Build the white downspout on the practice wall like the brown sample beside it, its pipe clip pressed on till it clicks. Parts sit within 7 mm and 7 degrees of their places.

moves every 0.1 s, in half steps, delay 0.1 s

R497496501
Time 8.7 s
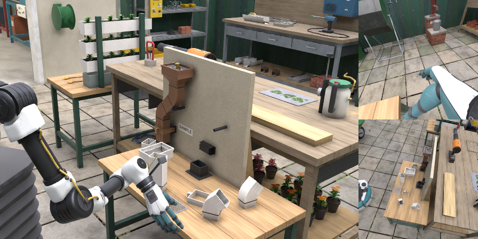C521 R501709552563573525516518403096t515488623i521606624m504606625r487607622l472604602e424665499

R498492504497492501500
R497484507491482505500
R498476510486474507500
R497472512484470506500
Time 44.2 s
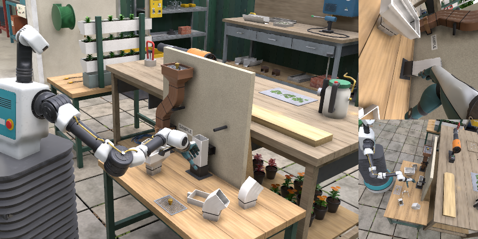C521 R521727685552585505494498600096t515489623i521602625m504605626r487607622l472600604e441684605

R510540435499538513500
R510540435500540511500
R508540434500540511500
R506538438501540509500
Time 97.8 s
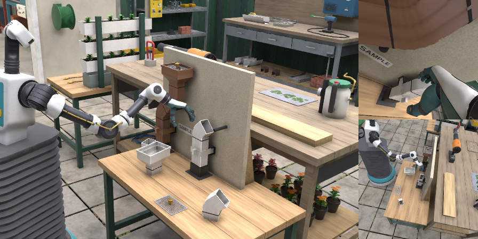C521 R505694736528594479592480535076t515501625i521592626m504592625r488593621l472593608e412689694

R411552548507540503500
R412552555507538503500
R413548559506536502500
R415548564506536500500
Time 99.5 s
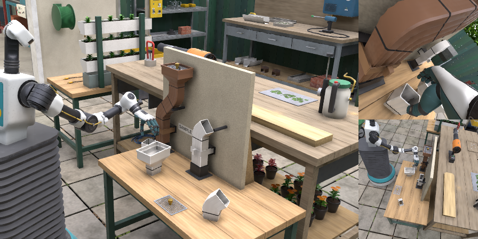C521 R462724765512596476591480464076t515501625i521592626m504592625r488593621l472593608e383692723

hold
R499496497
R501498498
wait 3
R495518496500502500500
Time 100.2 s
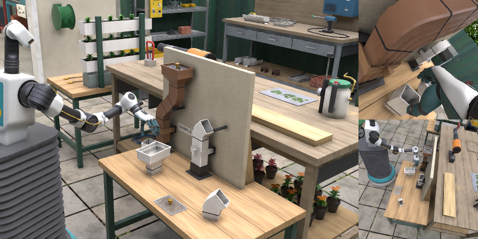C521 R462724765512596476591480464076t515501625i521592626m504592625r488593621l472593608e383692723

R494542493
R494562489500502500500
R494560489t500504500i500497500m500496500r500496500l500497501
R493550491
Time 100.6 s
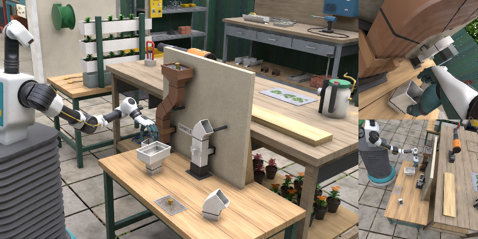C521 R462733764512596476591480463076t515501625i521592626m504592625r488592621l472593608e383693722

R494536493t500504500
R497518497t500499500i500502500m501500500
R496506498t500507500i500498500m500498500
Rt500501500m500499500
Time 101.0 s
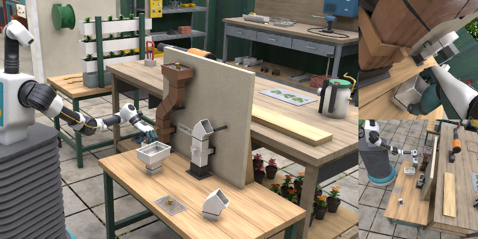C521 R461740763512596476590480463071t515504625i521591626m504589625r488589621l473588610e382695721

Rt500507500i500498500m500498500r500496500l500499500
Rt500503500i501498500m500495500r500495500l500498500
Rt500511500i501490500m500488500r500488500l499492499
Rt500510500m500488500r500488500
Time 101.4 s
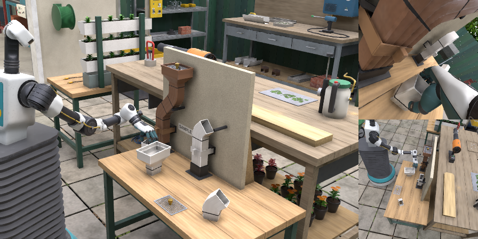C521 R461740763512596476590480463061t515511625i521587626m504585626r488585621l474583611e382695721

Rt500510500i500490500m500489500r500489500l499496498
Rt500501499i500499499m500499499r499500500l500503499
Rt500514498i499495499m500498499r500499500l500499500
Rt501526494i499491498m500496498r500498500
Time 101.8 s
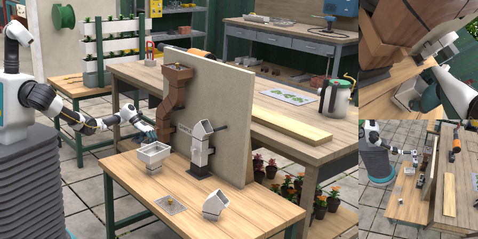C521 R461740763512596476590480463051t516513625i521579625m504577626r487577622l472580609e382695721

R498494499t501530493i499487498m501493498
R498476499t501528494m501492498l500498500
R498454499t500528493i500483498m501489498r501495499
R498430499l501498500
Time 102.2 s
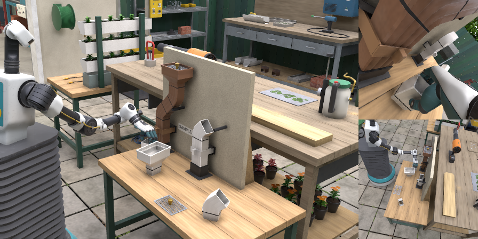C521 R461738763512596476591480463048t516516624i520580625m504578625r487577622l472578609e382695721

R497418497t500529493l501498500
R500402496503504497500
R500390494507506494500
R505384489510508491500
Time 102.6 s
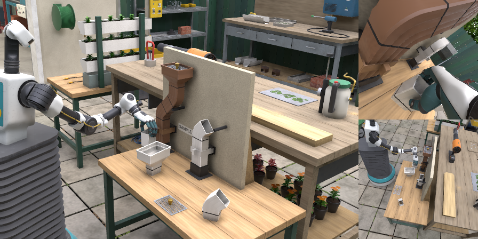C521 R461722763512597477590479461047t516516625i521578626m504577625r488576622l473577609e382694722

R506386485511510489500
R515392480514510486500
R521400476515510485500
R527416472513510484500
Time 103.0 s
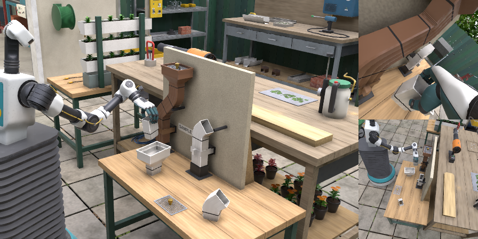C521 R464701760519597485586476454047t516516625i521578626m504577625r488576622l473577609e385691723

R526434474511510485500
R515460485
R505480493
hold
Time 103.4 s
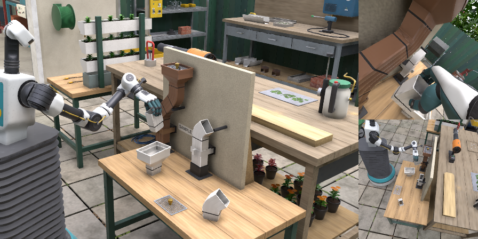C521 R469690756526596490581473448047t516516625i521578626m504577625r488576622l473577609e389689722

Rt499530493i500485498m500491498l499499500
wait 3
R496498500
hold
hold
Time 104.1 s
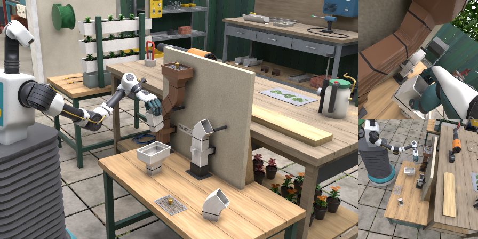C521 R469690756526596490581473448047t516515625i521578626m504577625r488576622l472577609e389689722

hold
Rl500498500
B499499500
B498497501
B497495502
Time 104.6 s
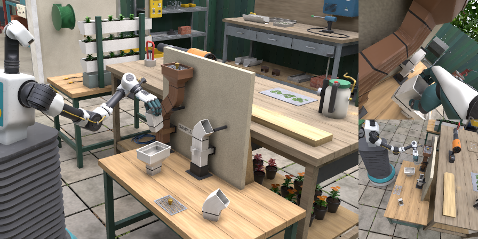C521 R469691756526596490581473448047t516515625i521578626m504577625r488576622l472577609e389689722

B496493502
B495490503
B494488503
B492486504
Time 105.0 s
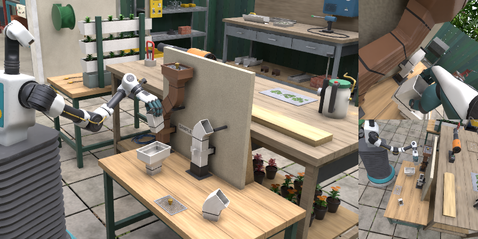C521 R470690754526596490581473449047t516515625i521578626m504577625r488576622l472577609e390689719

B491484504
B490482505
B489481506
B487479507
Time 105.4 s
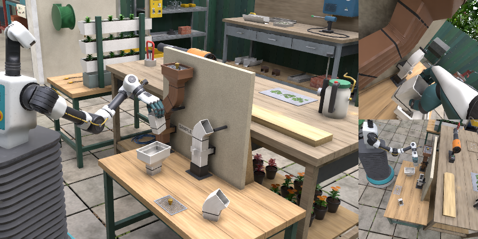C521 R473690749526596490582473450047t516515625i521578626m504577625r488576622l472577609e393689714

B486476507
B486474507
B485472508
B484471509
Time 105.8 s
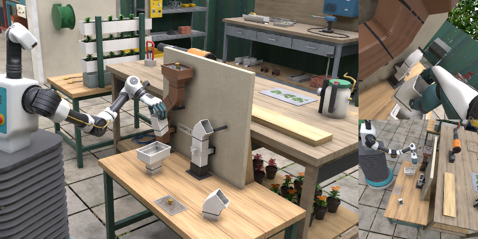C521 R477690742526596491583473452047t516515625i521578626m504577625r488576622l472577609e398689705

B482469509
B481467509
B481466510
B480464511
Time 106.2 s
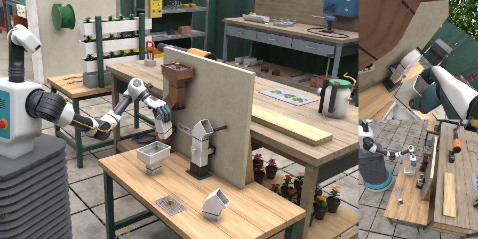C521 R482690733526596492584473454047t516515625i521578626m504577625r488576622l472577609e404689695

B479463511
B478461511
B478460512
B477458512
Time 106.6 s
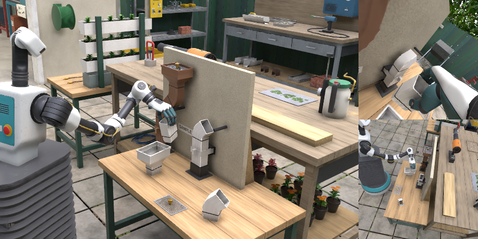C521 R489690722526596492586473457047t516515625i521578626m504577625r488576622l472577609e412689682

B476457512
Rt498530492l501498500 B475456513
B475455513
B474454513
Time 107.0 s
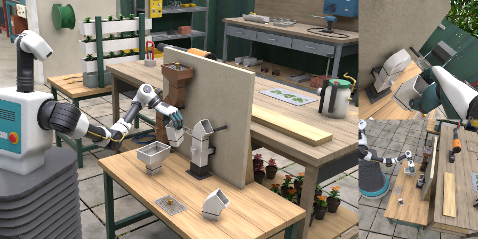C521 R498691711527596493588473460047t515515624i521578626m504577625r488576622l472577609e422689667

B474453514
B474453514
B473451514
B473451514
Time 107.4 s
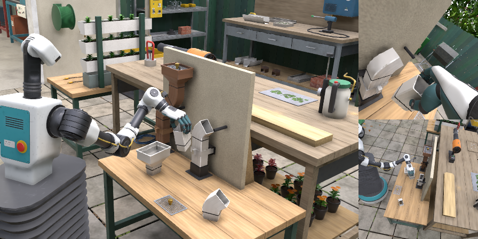C521 R508691698527596494589473464047t515515624i521578626m504577625r488576622l473577609e434689652

B473450515
B472450515
B472450515
B472450514
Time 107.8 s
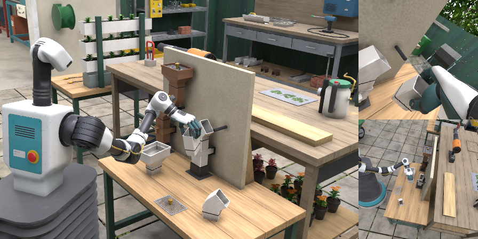C521 R518691685527596496591473468047t515515624i521578626m504577625r488576622l473577609e447689636

Rt500530492i500486497r500496499l499498500 B472449514
B472449515
B471448515
B471449515
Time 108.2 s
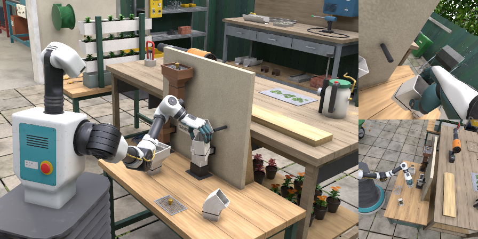C521 R530691673527596497592473472047t515515624i521578625m504577625r488576621l472577609e460689620

B472449515
B472449515
B472450515
Rt500530493l501497500 B472451514
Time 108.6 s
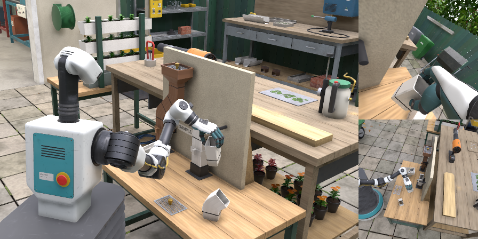C521 R542691661527596498593473476047t515515624i521578625m504577625r488576621l472577609e475689605

B473450514
B473451514
R499496497502500501500 B473452514
R498496499 B473452514
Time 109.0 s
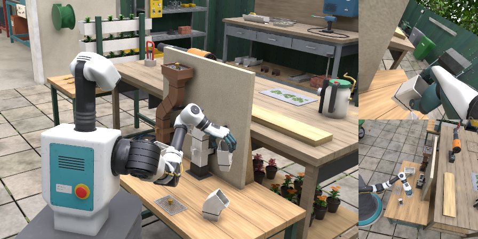C521 R554691650527596499594473480047t515515624i521578625m504577625r488576621l472577609e490689591

B474453514
B475455513
B476456513
B476457513
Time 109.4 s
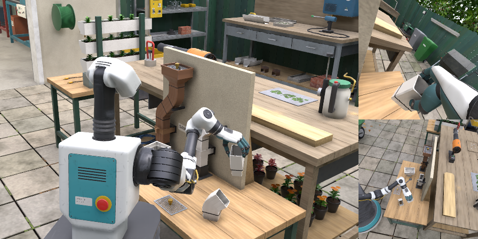C521 R566691640527596501595473483047t515515624i521578625m504577625r488576621l472577609e504689578

B477458512
B477459512
Rt501531492i500487498l500498500 B478460512
B478461511
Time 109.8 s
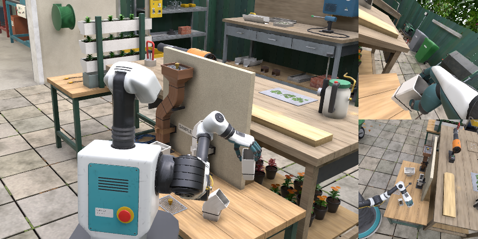C521 R577690631527596502596473487047t515515624i521578625m504577625r488576621l472577609e518689568

B479463510
B480466510
B481467510
B482468510
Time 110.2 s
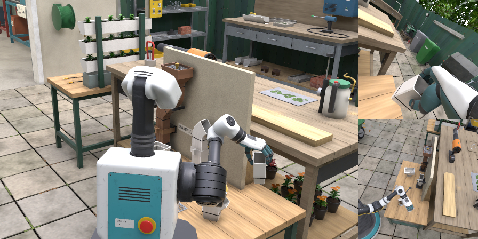C521 R587691624527596503596473490047t515515624i521578625m504577625r488576621l472577609e530689558

B484470509
B485472508
B485474507
B486475507
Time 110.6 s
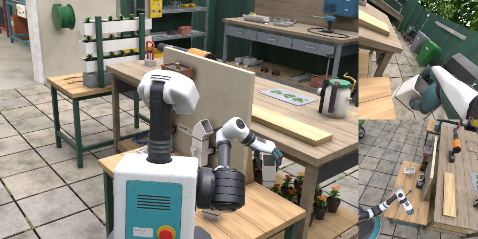C521 R596691619527596504596473492047t515515624i521578625m504577625r488576621l472577609e540689551

B487477507
B488479506
B490482505
B491484505
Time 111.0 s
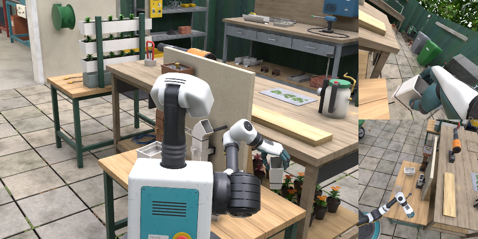C521 R602691614527596504596473494047t515515624i521578625m504577625r488576621l472577609e548689546

B492485505
B493487504
B494490503
R499496497 B495492502
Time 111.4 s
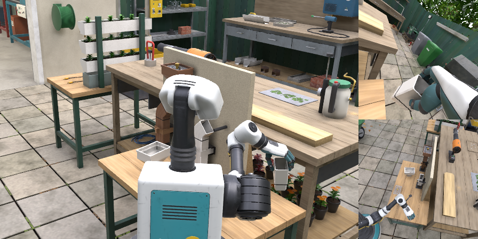C521 R606691612527596505596473496047t515515624i521578625m504577625r488576621l472577609e553689543

B496494502
B498496501
hold
B500497503
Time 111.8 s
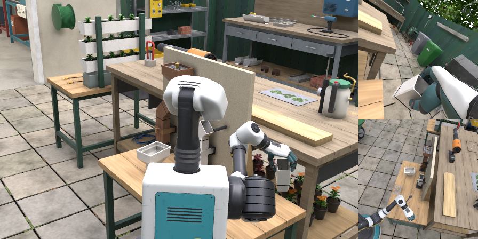C521 R607690611527596505596473496047t515515624i521578625m504577625r488576621l472577609e556689541

B499493509
B499487516
B498481523
B498474530
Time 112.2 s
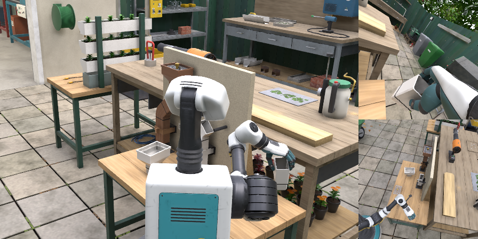C521 R606690614527596506596473499047t515515624i521578625m504577625r488576621l472577609e557689542

B498468537
B498464543
B498459549
B498455555
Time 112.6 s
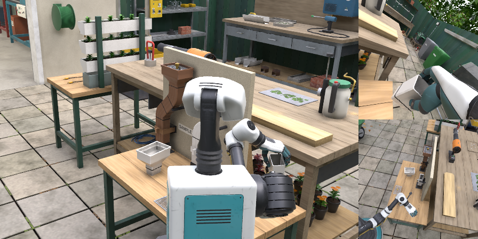C521 R602691623526596508596473510047t515515624i521578625m504577625r488576621l472577609e561689546

B498451559
B498448562
B498444566
B498443569
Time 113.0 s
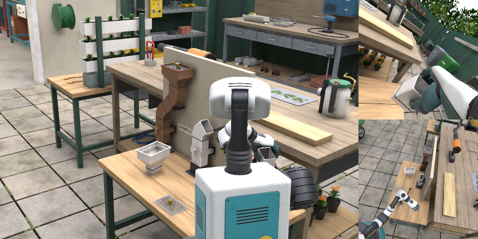C521 R593690637524596513592473527047t515515624i521578625m504577625r488576621l472577609e567689553

B498441571
B498440572
B498439573
B498440572
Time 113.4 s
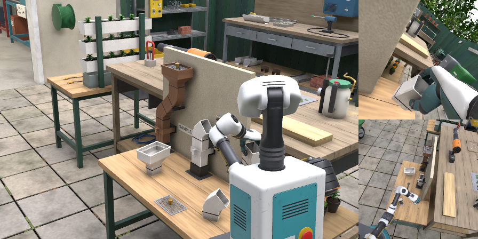C521 R580690651521596518585473546047t515515624i521578625m504577625r488576621l472577609e572689563

B498441571
B498443568
B498445565
B498448562
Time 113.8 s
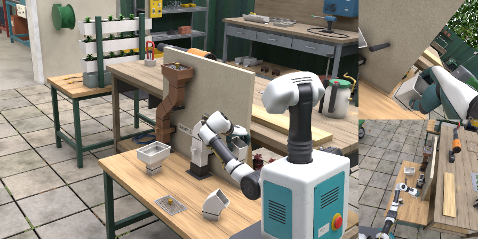C521 R565691662516596522573473563047t515515624i521578625m504577625r488576621l472577609e574689574

B498451559
B498455554
B498459549
B498464543
